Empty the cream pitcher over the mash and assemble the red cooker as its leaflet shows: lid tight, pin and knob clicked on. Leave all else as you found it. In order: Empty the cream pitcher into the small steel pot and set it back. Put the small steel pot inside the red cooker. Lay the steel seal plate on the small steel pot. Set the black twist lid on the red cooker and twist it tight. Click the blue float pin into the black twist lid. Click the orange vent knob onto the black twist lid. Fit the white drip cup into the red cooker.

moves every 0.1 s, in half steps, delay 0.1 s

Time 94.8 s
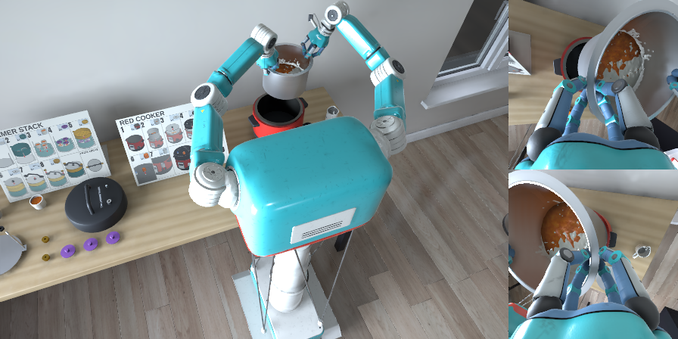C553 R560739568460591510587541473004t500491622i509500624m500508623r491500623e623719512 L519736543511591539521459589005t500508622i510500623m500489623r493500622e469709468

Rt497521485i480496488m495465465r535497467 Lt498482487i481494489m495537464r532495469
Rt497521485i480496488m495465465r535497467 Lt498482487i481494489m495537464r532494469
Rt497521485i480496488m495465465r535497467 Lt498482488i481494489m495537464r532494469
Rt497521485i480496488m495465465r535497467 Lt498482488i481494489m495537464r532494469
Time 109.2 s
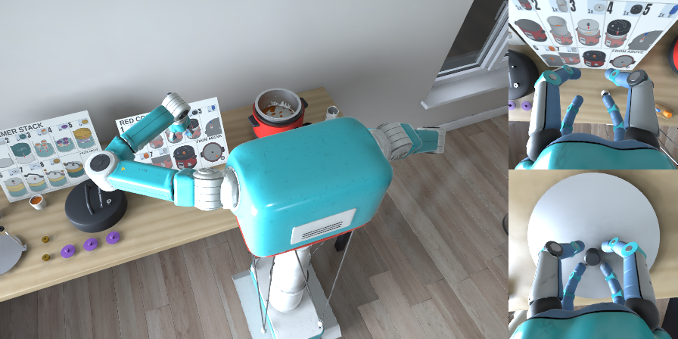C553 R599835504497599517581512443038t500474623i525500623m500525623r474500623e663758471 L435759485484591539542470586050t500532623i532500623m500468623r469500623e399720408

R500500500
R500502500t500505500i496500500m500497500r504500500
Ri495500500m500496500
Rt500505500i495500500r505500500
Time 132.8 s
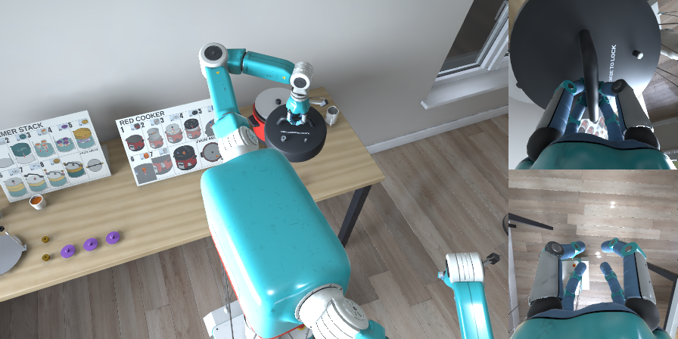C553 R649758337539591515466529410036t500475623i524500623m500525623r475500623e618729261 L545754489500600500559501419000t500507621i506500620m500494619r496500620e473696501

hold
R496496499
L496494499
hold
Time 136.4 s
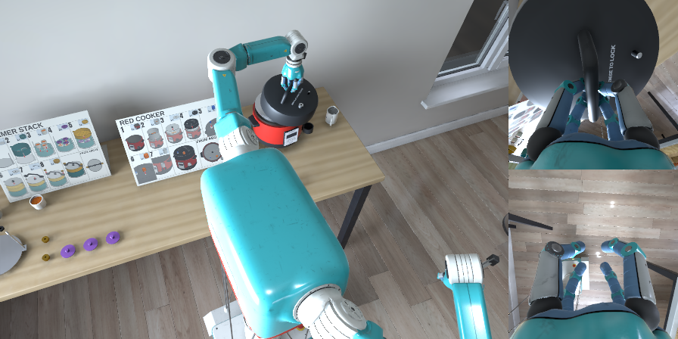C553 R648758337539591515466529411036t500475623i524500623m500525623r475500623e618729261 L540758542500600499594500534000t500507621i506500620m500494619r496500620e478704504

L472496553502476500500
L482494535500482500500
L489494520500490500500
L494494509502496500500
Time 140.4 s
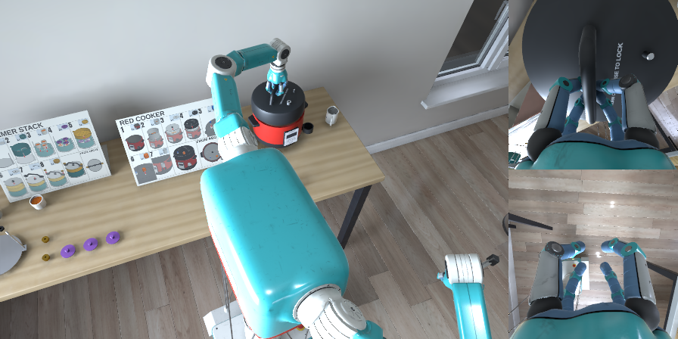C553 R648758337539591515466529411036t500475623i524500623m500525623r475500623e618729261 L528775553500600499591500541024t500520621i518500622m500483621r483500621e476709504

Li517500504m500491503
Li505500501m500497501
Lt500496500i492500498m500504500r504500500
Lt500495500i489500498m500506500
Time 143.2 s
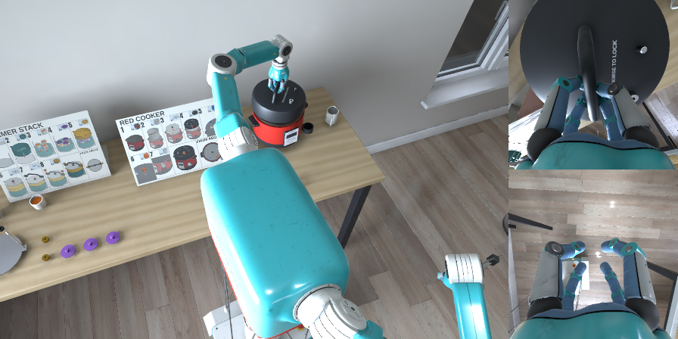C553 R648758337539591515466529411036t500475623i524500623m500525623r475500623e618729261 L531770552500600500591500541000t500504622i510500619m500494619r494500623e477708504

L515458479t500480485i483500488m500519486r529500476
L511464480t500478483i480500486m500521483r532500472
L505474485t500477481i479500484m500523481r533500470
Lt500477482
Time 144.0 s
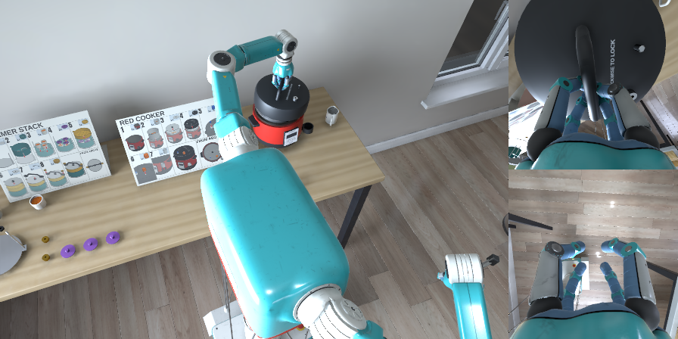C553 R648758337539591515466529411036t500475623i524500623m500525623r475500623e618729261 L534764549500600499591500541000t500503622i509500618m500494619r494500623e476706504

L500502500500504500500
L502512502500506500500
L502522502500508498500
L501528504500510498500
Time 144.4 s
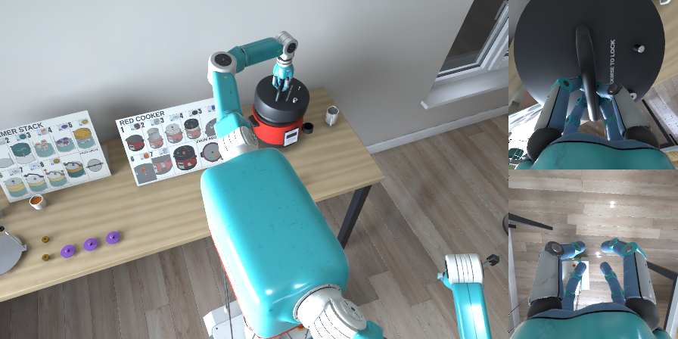C553 R648758337539591515466529411036t500475623i524500623m500525623r475500623e618729261 L534768549500600499593500537000t500503622i509500618m500494619r494500623e477708504

L500526502500506500500
L496520501
L487512501
L481502504
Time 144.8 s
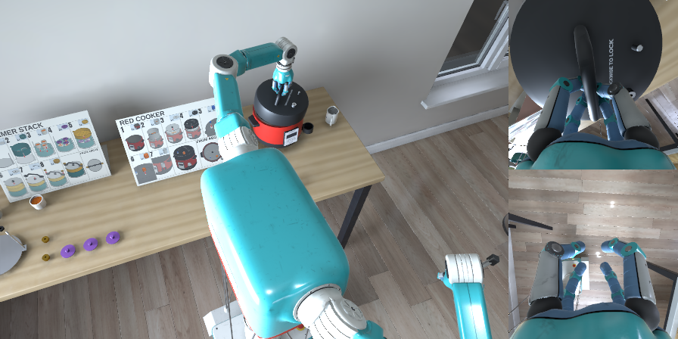C553 R648758337539591515466529411036t500475623i524500623m500525623r475500623e618729261 L534773550501600499594500535000t500503622i508500618m500494619r494500623e477710505

L476502505
L476502507
L481502504
L483506502t500478483m500522482r533500471
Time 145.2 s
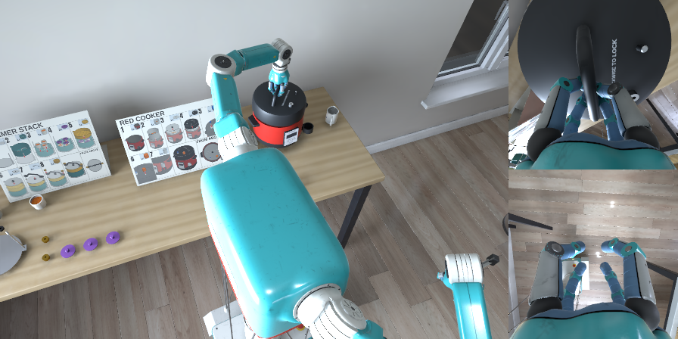C553 R648758337539591515466529411036t500475623i524500623m500525623r475500623e618729261 L529775551501600499594500535000t500503622i508500618m500494619r494500623e475709504

L489508502t500487489i488500492m500514489r523500481
L496510499t500506498i503500501m500496500r501500495
L502516498t500518501i515500505m500483504r484500500
L502518498t500517501i516500505m500482505r482500501
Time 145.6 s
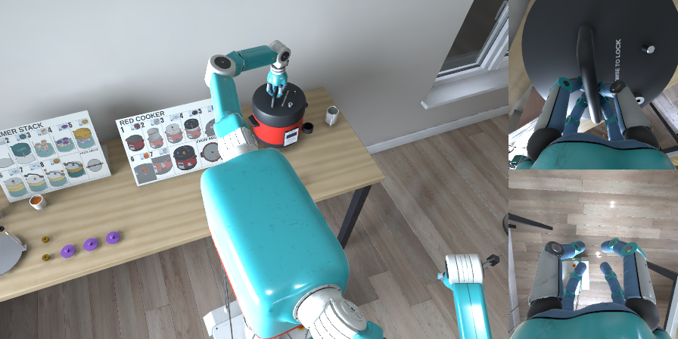C553 R648758337539591515466529411036t500475623i524500623m500525623r475500623e618729261 L529778552500600500594500535007t500510621i512500619m500490619r491500621e475710504

L502514498t500516502i513500504r484500502
L501510496t500508501
Lt500506501m500494501r493500501
Lt500505502i504500502m500494502r494500502
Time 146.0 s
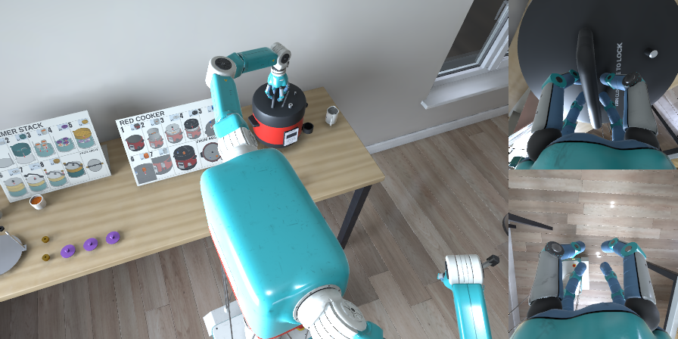C553 R648758337539591515466529411036t500475623i524500623m500525623r475500623e618729261 L529779552501600500594499535031t500523622i522500622m500479622r478500622e476711504

Li504500502m500493502r494500502
Li505500502r494500502
L498510498498504502500t500504502m500493502r494500502
L500510500498514502500t500504502i506500502r494500502
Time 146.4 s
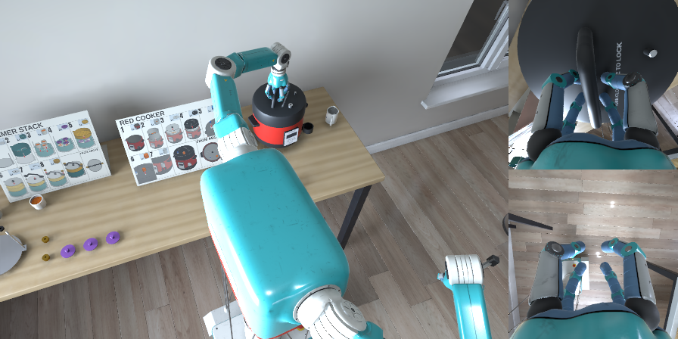C553 R648758337539591515466529411036t500475623i524500623m500525623r475500623e618729261 L529779552501600500594499534034t500524623i523500623m500476623r476500622e476711504

L500512500498526502500r494500502
L500512500498536500500
L502512500498540500500t500505502
L502512500500540502500t500505501i505500501
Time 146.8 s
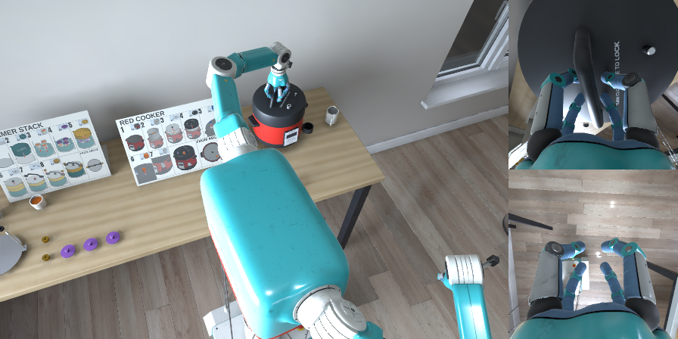C553 R648758337539591515466529411036t500475623i524500623m500525623r475500623e618729261 L529779552501600500599499512037t500524623i524500623m500474623r475500623e476712504

L502512500500540502500m500496502
L502512500498540500500
L502512500498540500500m500497501
L503512503498540500500t500502501m500498501
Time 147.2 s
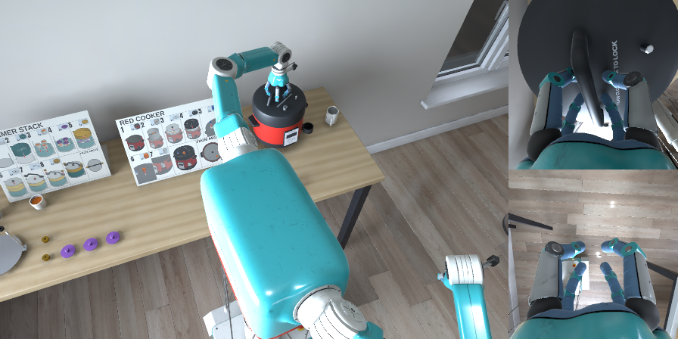C553 R648758337539591515466529411036t500475623i524500623m500525623r475500623e618729261 L530779553501600500599499484040t500527624i527500623m500474623r474500623e477712505

L503512503498542502500t500497499i496500499m500504499r504500499
L502512502500542502500t500492498i490500497m500510497r511500497
L502512500500540500500t500490496i487500495m500513495r514500495
L502510498498540500500t500491497i490500496
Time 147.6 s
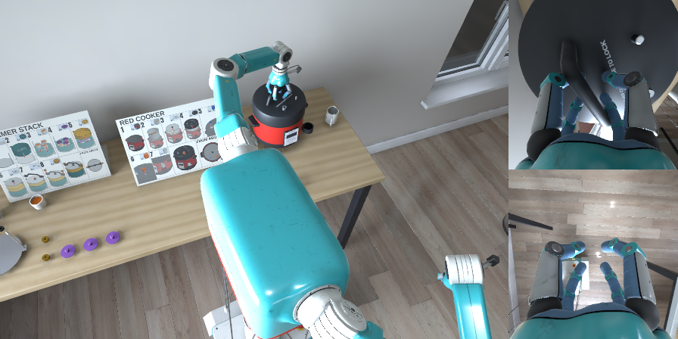C553 R648758337539591515466529411036t500475623i524500623m500525623r475500623e618729261 L530780554501600500590499456028t500522622i521500621m500481621r481500621e478713505

L503508497498540502500t500496499i494500499m500503499r504500499
L503506497500538502500t500501501i498500501m500498502r499500501
L503506497500532502500t500503501i500500501m500495502r497500501
L503506497500530502500t500504501i502500501m500495502r497500501
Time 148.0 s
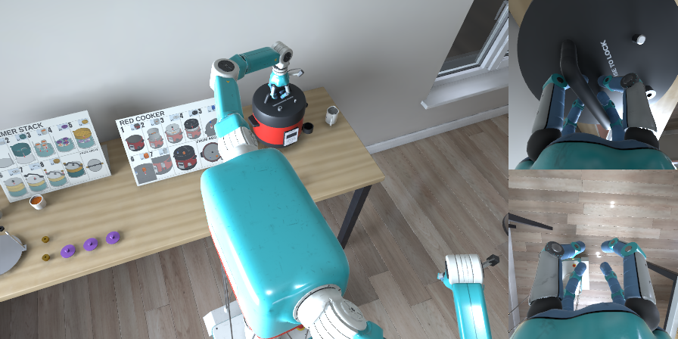C553 R648758337539591515466529411036t500475623i524500623m500525623r475500623e618729261 L531780554500600499577499436022t500519621i519500621m500483621r481500621e479714505

L503506497498530500500t500504502m500496502
L503506497498524500500t500504502i503500502m500496502r497500502
L501506496500518500500
L498498500500500500500
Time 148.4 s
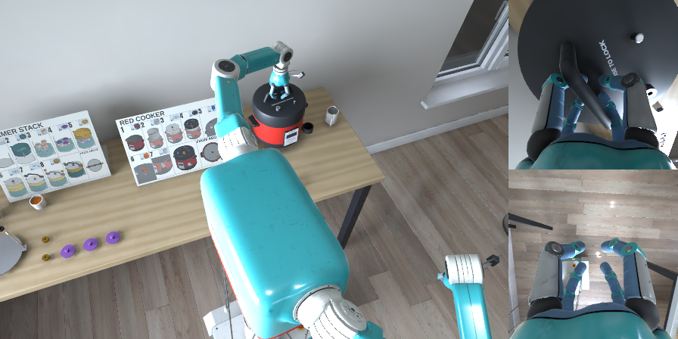C553 R648758337539591515466529411036t500475623i524500623m500525623r475500623e618729261 L531780554501600499569499428025t500520621i520500621m500481621r480500621e479715505

Lm500496501
Li502500501r498500501
L498500500m500497501
hold
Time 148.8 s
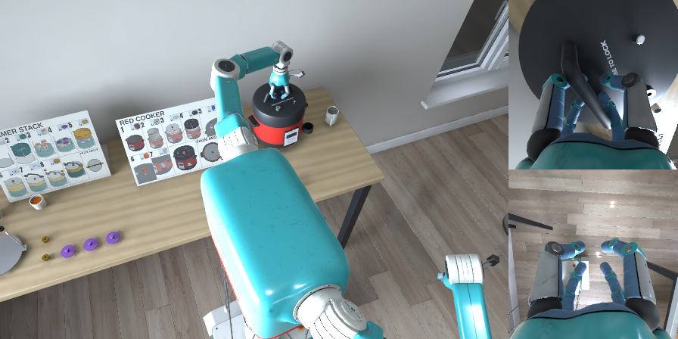C553 R648758337539591515466529411036t500475623i524500623m500525623r475500623e618729261 L531780554501600499571499430029t500521622i521500622m500479622r479500622e479714505

L498500500500504500500t500502501
L498498500500496500500t500504501i504500501m500496501r496500501
L496494499500486500500t500507501i508500501m500492501r492500501
L496490499500470500500t500509501i509500501m500491501r491500501
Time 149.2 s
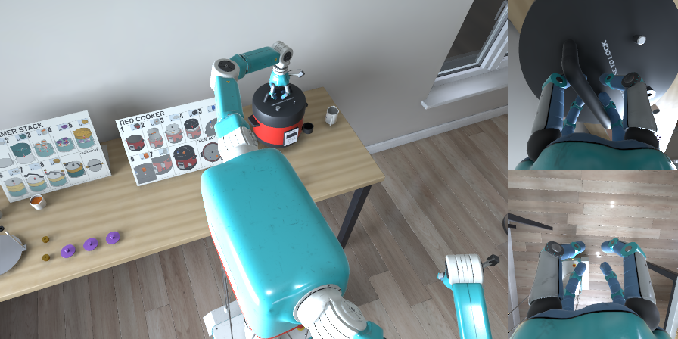C553 R648758337539591515466529411036t500475623i524500623m500525623r475500623e618729261 L531779554501600499575499434035t500525623i524500622m500476622r476500622e479714505

L495486497500456500500m500493501r492500501
L495484497500448500500r496500500
L495480497500450500500
L497460497500466498500
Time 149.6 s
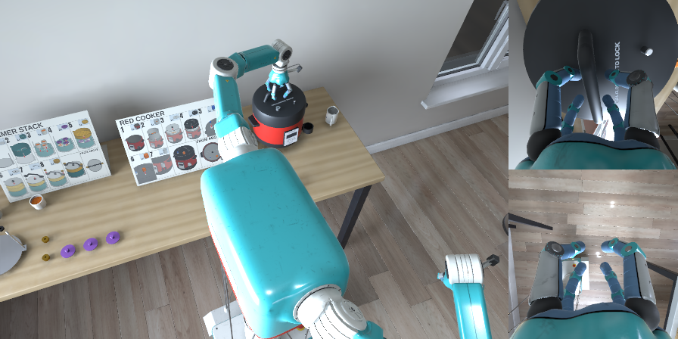C553 R648758337539591515466529411036t500475623i524500623m500525623r475500623e618729261 L530776554501600499593499464048t500531623i530500623m500470623r469500623e477712505

L501440494500484498500
L511428480505494495500
L526434459510500490500
L545458430520502486500
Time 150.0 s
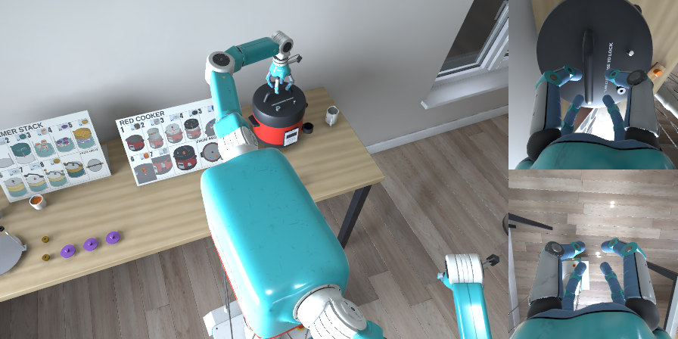C553 R648758337539591515466529411036t500475623i524500623m500525623r475500623e618729261 L533763549505600504596497471048t500531623i530500623m500469623r469500623e473703503

L562482407527502481500
L569494395528502478500
L570498391526504477500
L570498391520504482500
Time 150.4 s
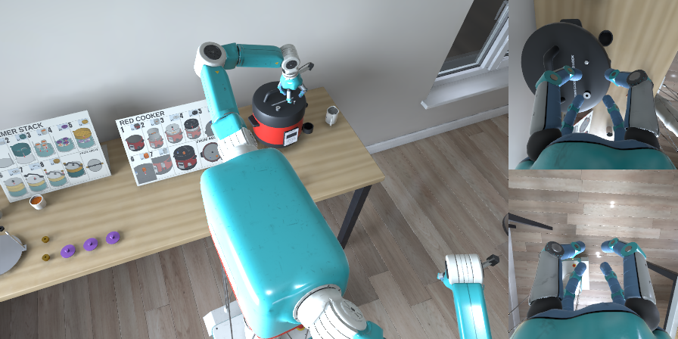C553 R648758337539591515466529411036t500475623i524500623m500525623r475500623e618729261 L547761529519595524594489468048t500531623i530500623m500469623r469500623e468693499

L571496393513502487500
L573496396506502493500
L572494397501502496500
L572494397495504493500
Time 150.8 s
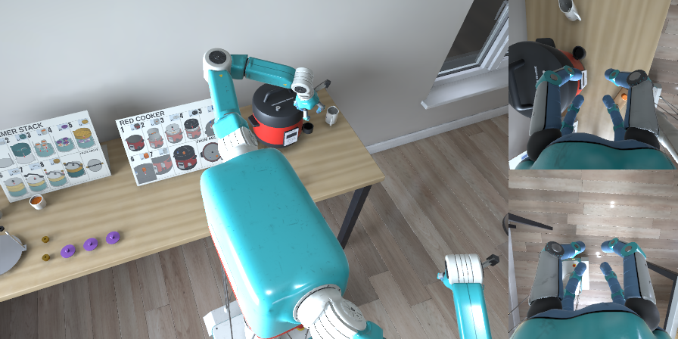C553 R648758337539591515466529411036t500475623i524500623m500525623r475500623e618729261 L563760506526592529593485466048t500531623i530500623m500469623r469500623e478707504

L570494397492504490500e585560515
L568496399490506490500
L567494402490506490500
L556496416490504490500
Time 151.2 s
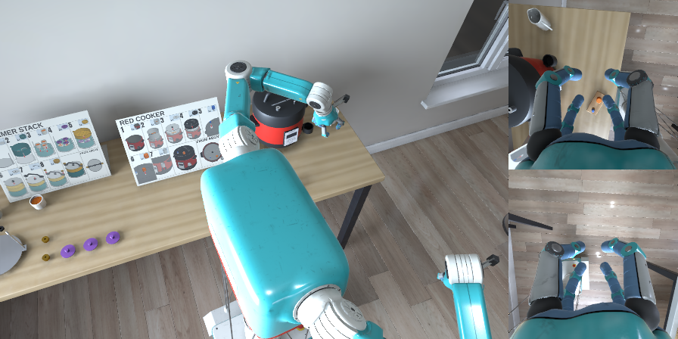C553 R648758337539591515466529411036t500475623i524500623m500525623r475500623e618729261 L578759484534591522590476463048t500531623i530500623m500469623r469500623e497720506

L544496434492504492500
L529496455495502495500
L516496475
L507498489498502498500
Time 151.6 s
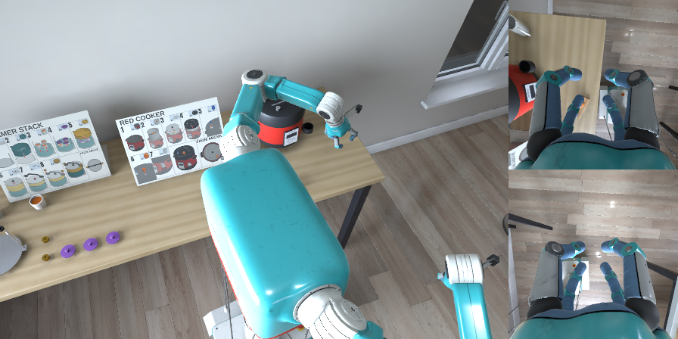C553 R648758337539591515466529411036t500475623i524500623m500525623r475500623e618729261 L586759473538591518588471463048t500531623i530500623m500469623r469500623e507725505

hold
hold
hold
hold
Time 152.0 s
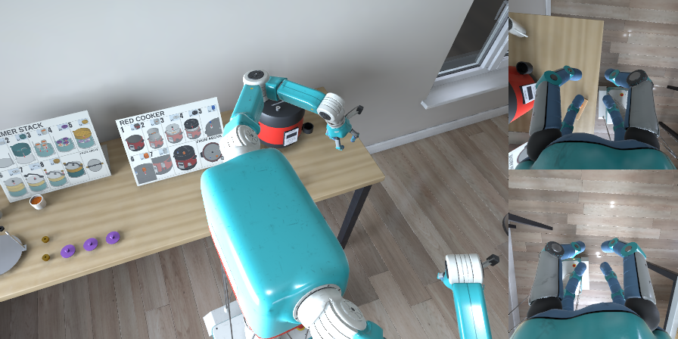C553 R648758337539591515466529411036t500475623i524500623m500525623r475500623e618729261 L586759473539591517588470463048t500531623i530500623m500469623r469500623e507725505

B500500503
B500500509
B501500517
B501500523
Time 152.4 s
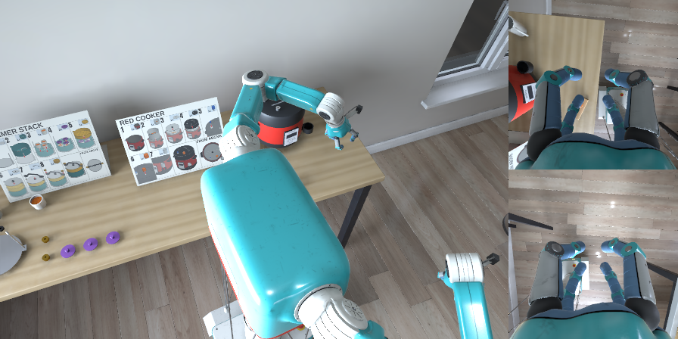C553 R649758340539591516468529410036t500475623i524500623m500525623r475500623e620729263 L584759474538591518588470464048t500531623i530500623m500469623r469500623e505725504

L496496499 B501501529
R498496502 B501502534
B501503539
L500500502500498500500 B501504544
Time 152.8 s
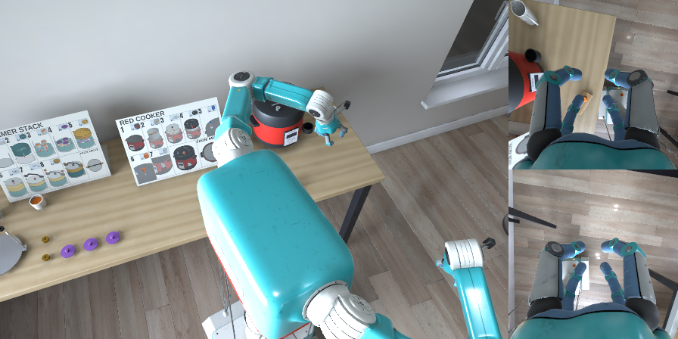C553 R651758352537591519477529407036t500475623i524500623m500525623r475500623e630729273 L573759480536591522591470473048t500531623i530500623m500469623r469500623e492725502

B502505549
B503507553
B503508556
B502510559
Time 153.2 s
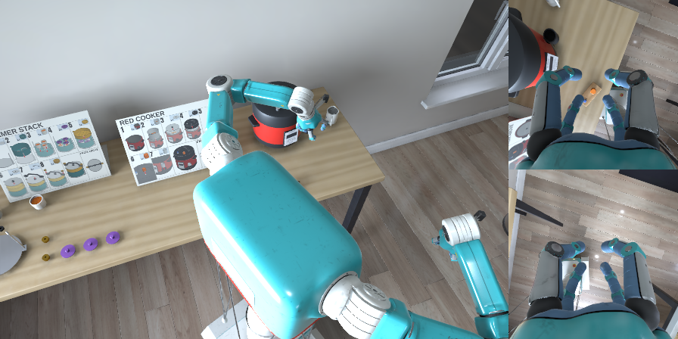C553 R652758374533591525492529405036t500475623i524500623m500525623r475500623e644729292 L555759487532591528595470489048t500531623i530500623m500469623r469500623e471725496

R500498500 B502512563
L498496498 B503514568
R500498502 B504516572
B505518574
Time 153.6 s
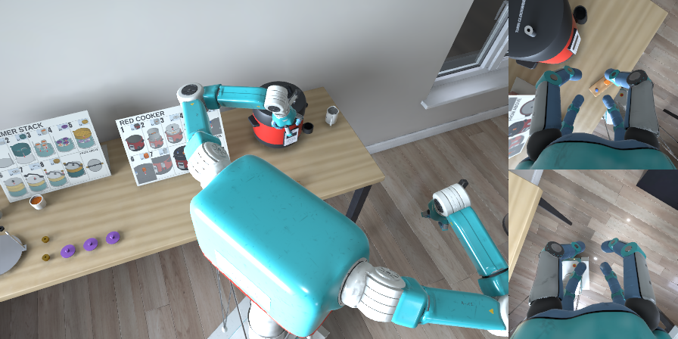C553 R649758400528591531512529405036t500475623i524500623m500525623r475500623e657729319 L530759491526591534595470508048t500531623i530500623m500469623r469500623e446725482

L500498502 B506520575
R498498500 B507522573
B506525570
B506527568
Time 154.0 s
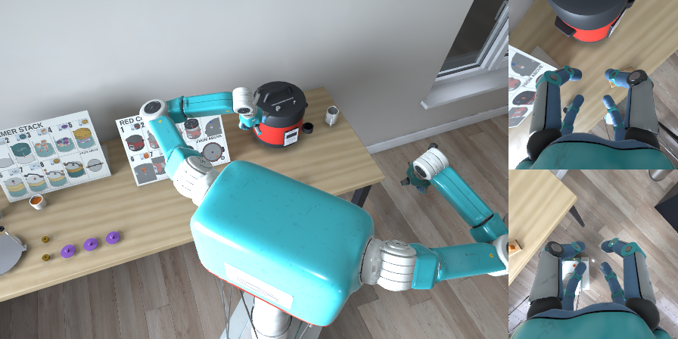C553 R637758433519591537536529411036t500475623i524500623m500525623r475500623e667729357 L499759491516591539590470533048t500531623i530500623m500469623r469500623e420725460

B506529569
B505532568
B505534565
B505537564
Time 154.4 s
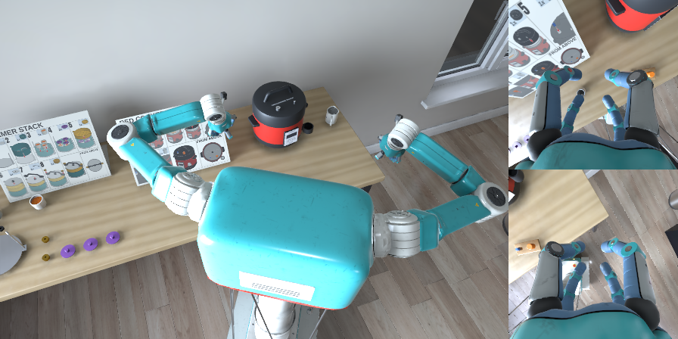C553 R618758463508591541557529424036t500475623i524500623m500525623r475500623e666729397 L470759483506591542578470555048t500531623i530500623m500469623r469500623e401725433

L500498500 B504539563
B504542562
B504544560
B503547559
